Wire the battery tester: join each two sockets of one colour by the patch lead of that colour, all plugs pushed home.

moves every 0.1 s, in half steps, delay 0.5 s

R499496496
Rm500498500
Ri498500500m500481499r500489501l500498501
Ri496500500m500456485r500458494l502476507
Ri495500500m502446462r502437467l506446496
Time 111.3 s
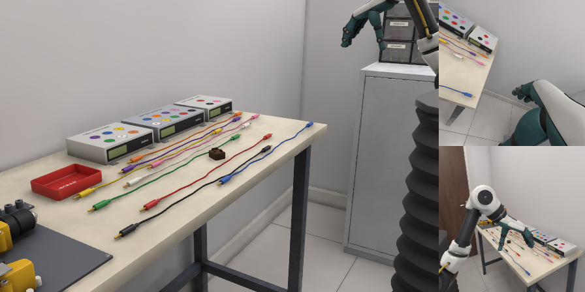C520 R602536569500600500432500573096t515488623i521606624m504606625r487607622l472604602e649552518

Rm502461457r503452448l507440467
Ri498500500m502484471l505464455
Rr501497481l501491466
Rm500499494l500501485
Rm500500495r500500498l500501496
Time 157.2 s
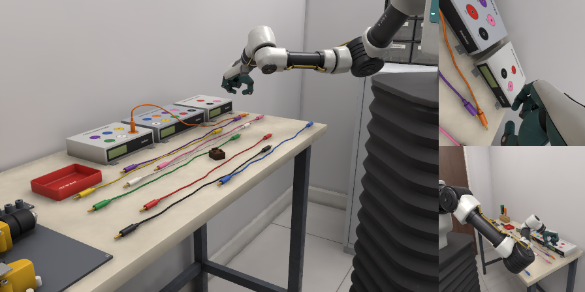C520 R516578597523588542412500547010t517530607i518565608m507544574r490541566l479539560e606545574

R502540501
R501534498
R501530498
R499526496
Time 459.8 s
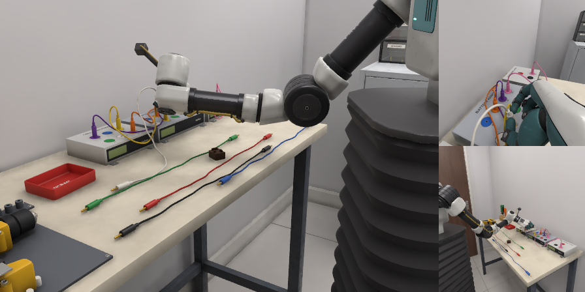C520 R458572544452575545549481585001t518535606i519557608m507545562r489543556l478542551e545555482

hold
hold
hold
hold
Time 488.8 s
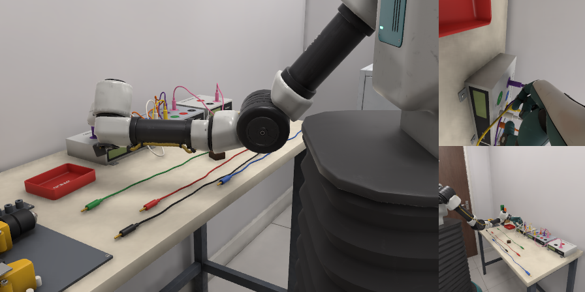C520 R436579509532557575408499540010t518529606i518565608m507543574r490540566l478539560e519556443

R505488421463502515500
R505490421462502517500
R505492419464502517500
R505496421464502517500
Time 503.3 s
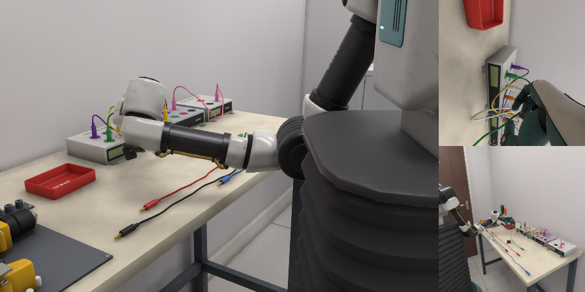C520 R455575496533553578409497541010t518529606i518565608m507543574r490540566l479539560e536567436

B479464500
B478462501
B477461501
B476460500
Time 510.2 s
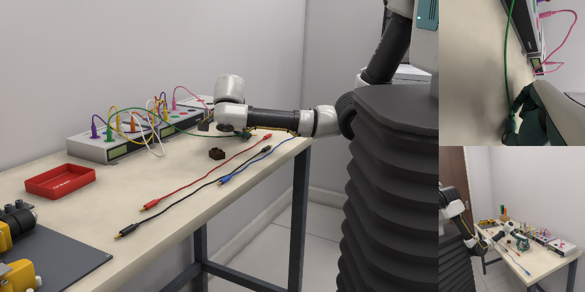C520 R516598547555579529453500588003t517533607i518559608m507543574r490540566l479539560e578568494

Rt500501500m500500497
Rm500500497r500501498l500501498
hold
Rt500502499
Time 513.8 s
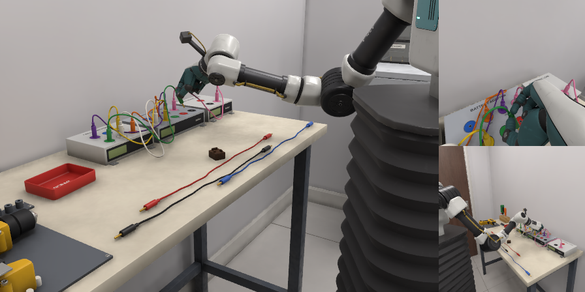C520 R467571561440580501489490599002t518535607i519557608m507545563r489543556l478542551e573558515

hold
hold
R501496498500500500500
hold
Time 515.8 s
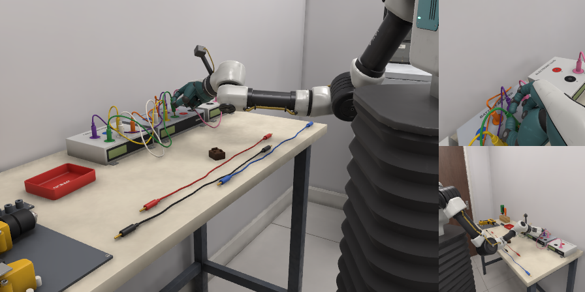C520 R464578562419559498496497600001t518535607i521556608m507545563r489543556l478542551e580561514

Rt499503501i500497500
Rr500499506
Rt501505499
Rt501506499
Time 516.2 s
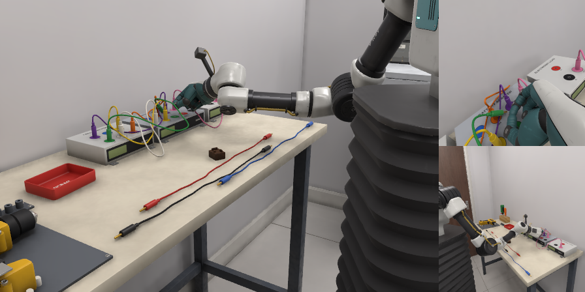C520 R464579562419559498496498600000t518540605i520551606m507545563r489543556l478542551e580561513

hold
Rt501506498i501496498
Rt501507495i501493496r500500499l500500499
Rt503514490i503487491m500500497r500500497l501500497
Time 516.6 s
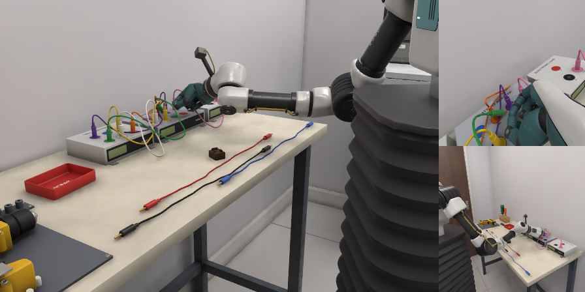C520 R464579562419559498496498600000t517540607i519551608m506543573r490540566l479539560e580561513

Rt504520484i505481485
Rt504520485m500500497r500500497l501501497
Rm500500497r500500497l501501497
Rm500500497r500500497
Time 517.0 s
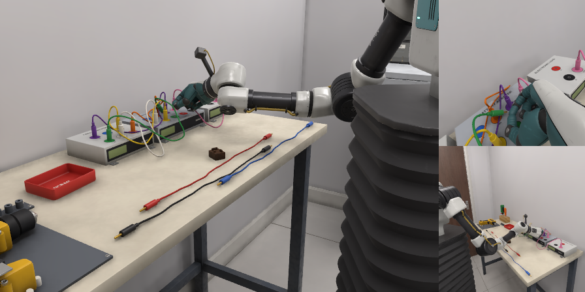C520 R464579562419559498496498600000t517542608i519552609m506543574r490540566l478539560e580561513

Rm500500497r500500497l500500498
Rm500500497r500501497l500500498
Rm500500497l500500498
Rm500500497r500501498l500501498
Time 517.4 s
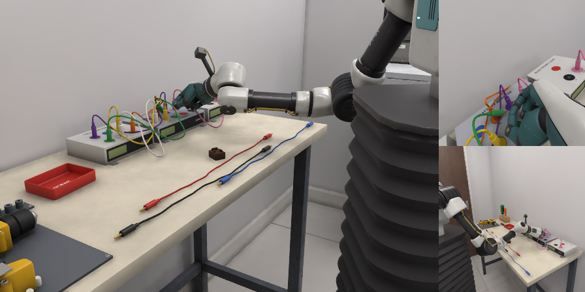C520 R464579562419559498496497600000t517542607i519551608m506543570r490540562l479539556e580561513

Rm500501498
Rm500501498r500501499l500501499
Rm500501499l500501499
Rr499501499
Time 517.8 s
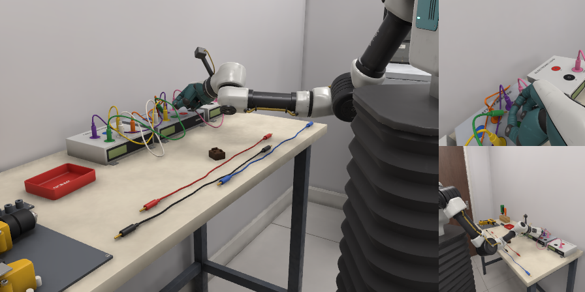C520 R464579562419559498496497600000t517542607i519551608m506543566r490541558l479540553e580561513

Rr499501499
hold
hold
hold
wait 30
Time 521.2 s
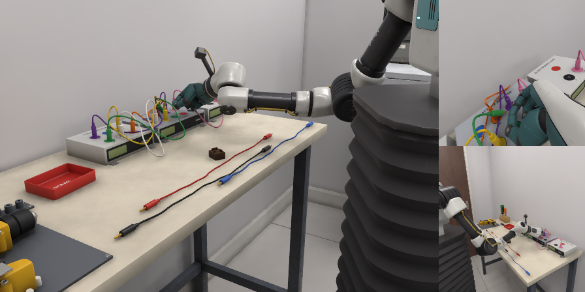C520 R464579562419559498496497600000t517542607i519551608m506545563r490543556l478542551e580561513

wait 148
R501492498t504519486i504482486
R501488498501498498500t503513490i503489491m500500502r500500502l500499501
R501484498508488492500t501500497i500502497m500500504r500499503l501498506
R500480500514478485500t501489500i499511500m500498508r500498508l501498505
R498478499518472480500t500488501i498511501m500499509r500499505l501499506
R496476499518470478500i499508501m500500506r500500502
R495474497518470478500t500496500m500500502r500500502
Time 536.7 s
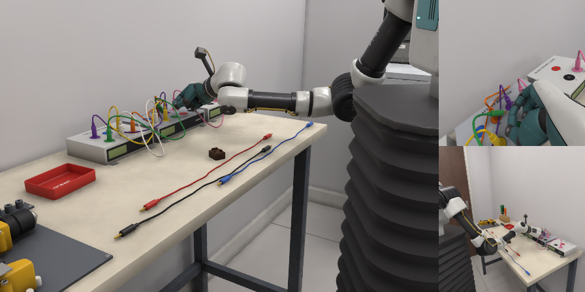C520 R464579562419559498496498600000t517542607i519551608m506545563r490543556l478542551e580561513

R495470497518470478500m500500501l500500502
R493468496520470478500m500500501r500500502l500500501
R490468497520470478500r500500502
R485468496518470478500
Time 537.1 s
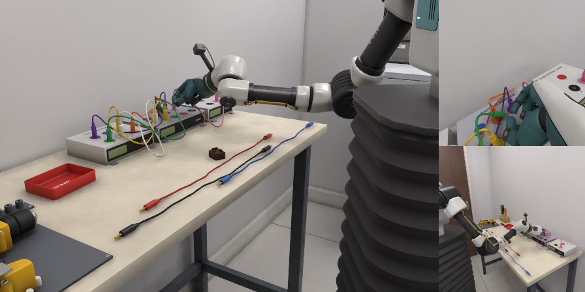C520 R464576562425566494484491598003t518534606i518560608m506543571r490541563l479539557e580560517

R483468493518468478500
R479470492518468478500
R478476490520470478500
R474480489520470478500
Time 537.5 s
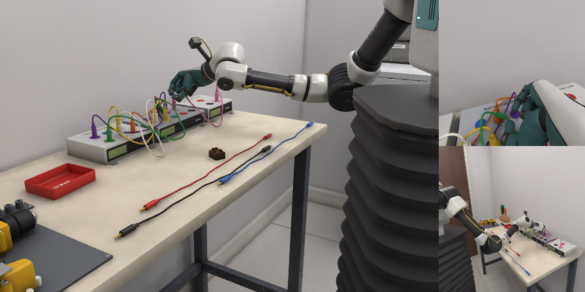C520 R463572561438577489463483591008t518530606i518563608m506543574r490541565l478539560e579556521

R474488489520470478500
R475494491518470478500
R480502490518470478500
R484506492518470480500
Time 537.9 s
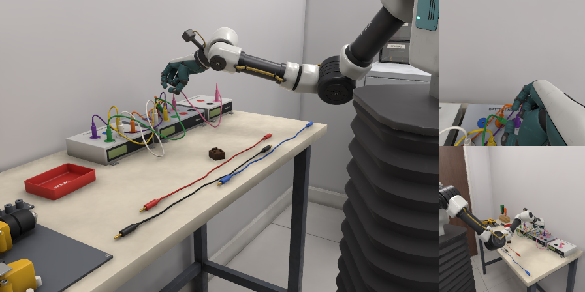C520 R460567561452587488442479579008t518530606i518563608m506543574r490541566l478539560e572552524

R487508493520470480500
R491510494520470478500
R493510494520470478500
R495508495518470478500
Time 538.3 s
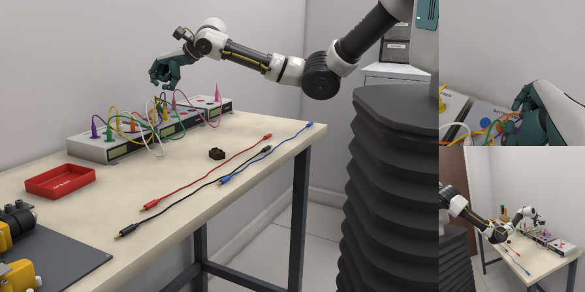C520 R455566559468594491424480562008t518530606i518563608m506543574r490541566l478539560e562549521

R497508495518470478500
R499504496520470478500
R500504494518472480500
R499500496511480489500
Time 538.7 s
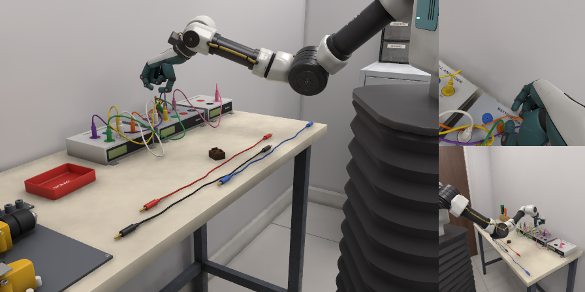C520 R453568558483599498411486543008t518530606i518563608m506543574r490541566l478539560e554545519

R501498498505492495500
hold
hold
hold
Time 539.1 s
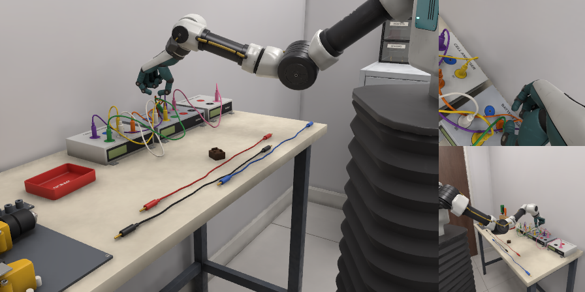C520 R452570558497600509403495523008t518530606i518563608m506543574r490541566l478539560e547541516

hold
hold
R503494497
hold
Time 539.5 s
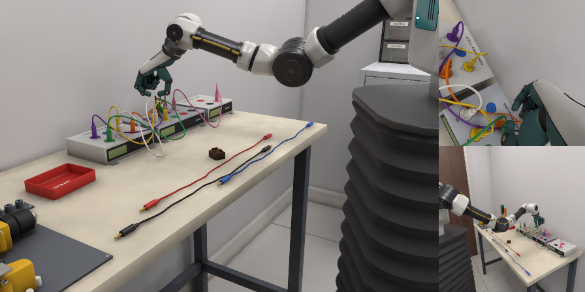C520 R452571558502599514401500515008t518530606i518563608m506543574r490541566l478539560e545540515

hold
R503496497
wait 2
R502502499
R502510501
R502516501
R502516501
R502514501
R502510501
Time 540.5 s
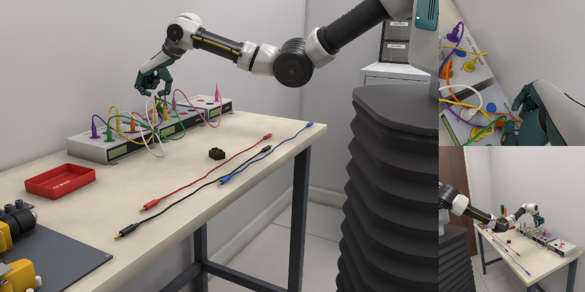C520 R452571558502599514401500515008t518530606i518563608m506543574r490541566l478539560e545540515

R502508499
R502506499
hold
R502498499
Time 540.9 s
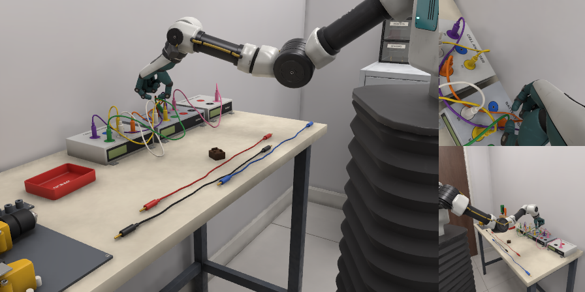C520 R452574559502599514401500515008t518530606i518563608m506543574r490541566l478539560e545540514

hold
hold
Rt500505500i500495500
hold
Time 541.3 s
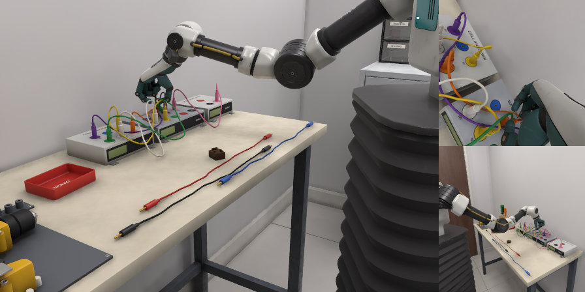C520 R452577559502599514401500515008t518530606i518563608m506543574r490541566l478539560e546541514

Ri501495500
Rt500502500i501495500
Ri501495500
Rt500497500i500495500
Rt500498500i500497500
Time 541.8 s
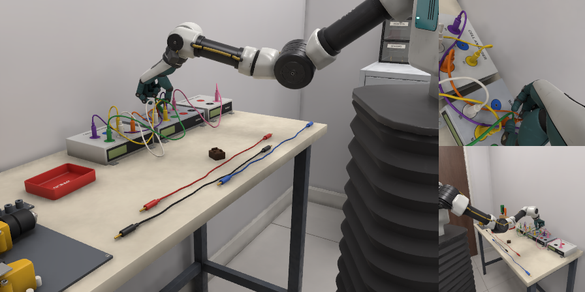C520 R452577559502599514401500515004t518533606i518561608m506543574r490541566l478539560e546541514

Rt500502499i500498499m500500499r500500499
Rt500504500i501496499m500500501r500499500
Rt500505500i501496499m500500501
Rt500504500i501496499
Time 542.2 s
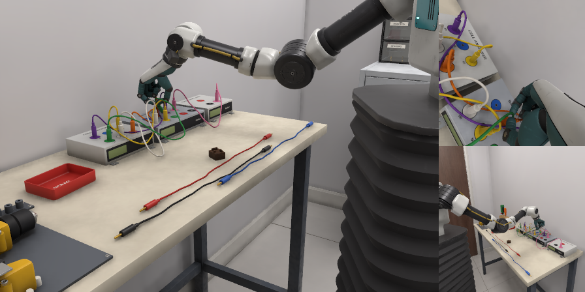C520 R452577559502599514401500515000t518536606i519555608m506543574r490541566l478539560e546541514

Rt499505500i500496499
Rt500502498i500497498m500500499
Rt500505497i501495497m500500497r500501498l501500498
Rt501508495i502492495r500500497
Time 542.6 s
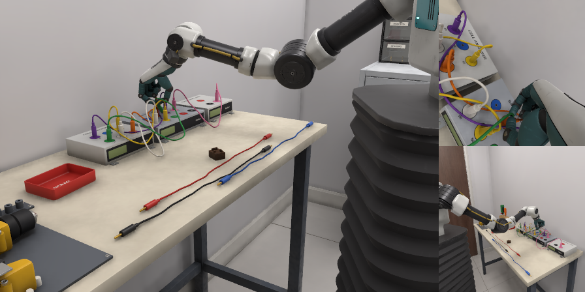C520 R452577559502599514401500515000t518536606i519552608m506543574r490540566l478539560e546541514

Rm500500497r500500497l501500497
Rm500500497r500500497
Rm500500497r500500497l501500498
Rm500500497r500500497l500500498
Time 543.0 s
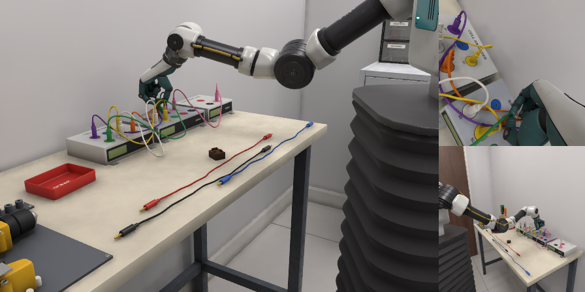C520 R452577559502599514401500515000t518537607i519552608m506543574r490540566l478539559e546541514

Rm500500497r500500497l500500498
R503490497m500500497r500501497l500500498
R503486497m500500497l500501498
R505482497m500500497r500501498l500501498
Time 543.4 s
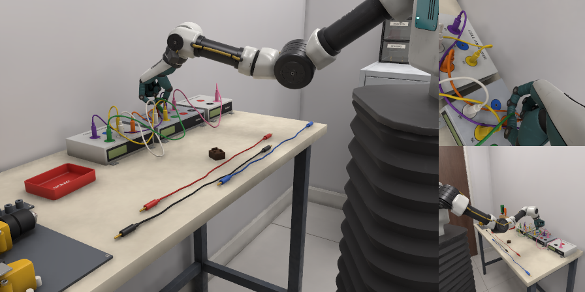C520 R452577559502599514401500515000t517539606i523549607m506543570r490540562l479539556e546541514

R507482496m500501498r500501498
R507480496l500501499
R507480496m500501499r500501499l500501499
R514480495r499502499l500501499
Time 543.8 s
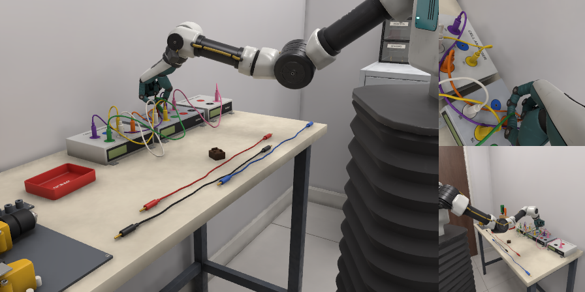C520 R452576559502599514401500515000t517539606i523549607m506543566r490540559l479539553e546541514

R518480494
R520482495
R520482493
R518484494
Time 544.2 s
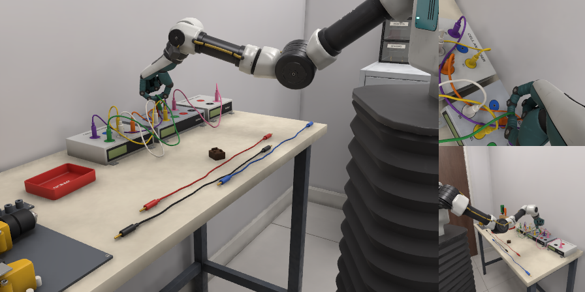C520 R453574558502599514401500515000t517539606i523549607m506544563r490541557l478541552e546541515

R516486494
R511488497
hold
hold
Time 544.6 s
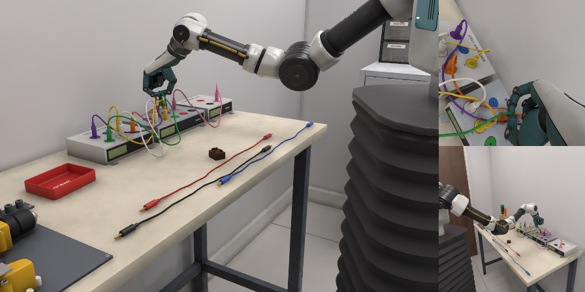C520 R456571558502599514401500515000t517539606i523549607m506545563r490543556l478542551e549542516

hold
hold
hold
R510496492502502499500
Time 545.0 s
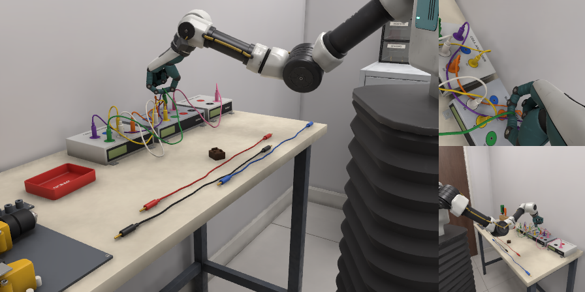C520 R458569557502599514401500515000t517539606i523549607m506545563r490543556l478542551e551544518

R520496489505504497500
R529496485507506498500
R534494482509506498500
R539496479511508497500
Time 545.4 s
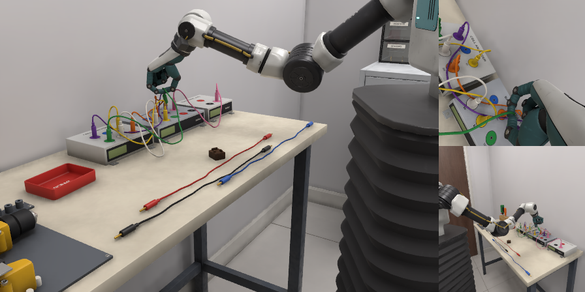C520 R458569557502599514401500515000t517539606i523549607m506545563r490543556l478542551e551544518

R544498476512510495500
R551504472514512493500
R556510467516514494500
R561516464517514492500
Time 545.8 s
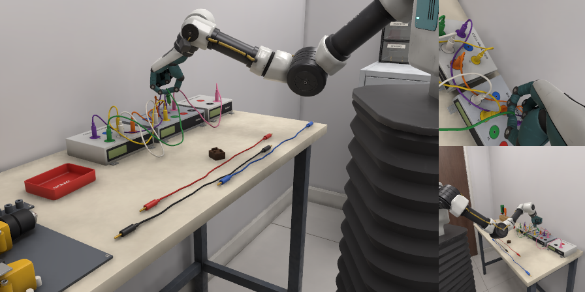C520 R462569556504598517402501518000t517539606i523549607m506545563r490543556l478542551e554546517

R561518464519516493500
R554524469519516493500
R545532472519516493500
R537538477517514492500
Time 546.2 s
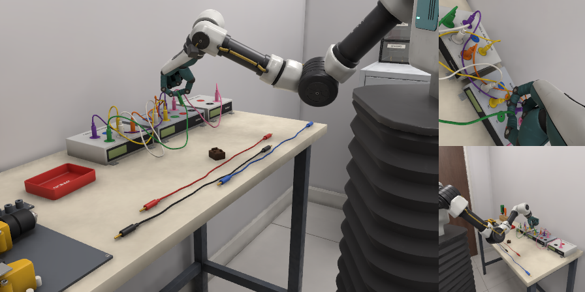C520 R471569551508596525403502525000t517539606i523549607m506545563r490543556l478542551e560552515

R534542480517514492500
R532544482516514494500
R530542481516514494500
R521536483516512494500
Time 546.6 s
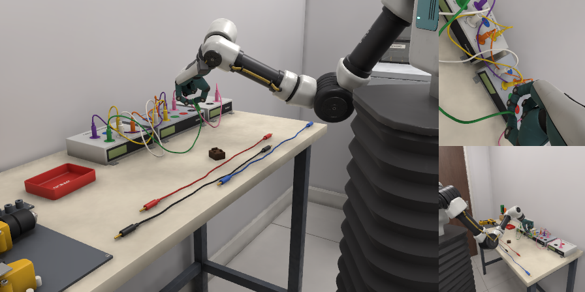C520 R482574546516592536406502535000t517539606i523549607m506545563r490543556l478542551e567560507

R510530484514510495500
R502526486511510497500
R499524487509508496500
R497522489509508496500
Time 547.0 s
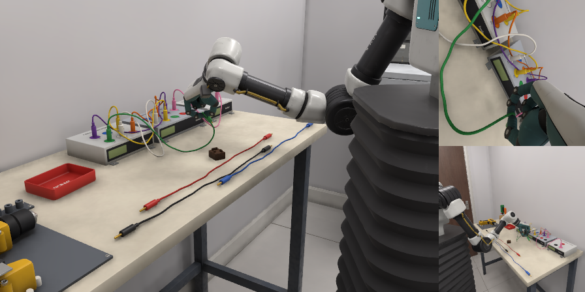C520 R489583542524587543410502544000t517539606i523549607m506545563r490543556l478542551e572565497

R497522489509506496500
R497520489507506498500
R499518489504504499500
R498514491
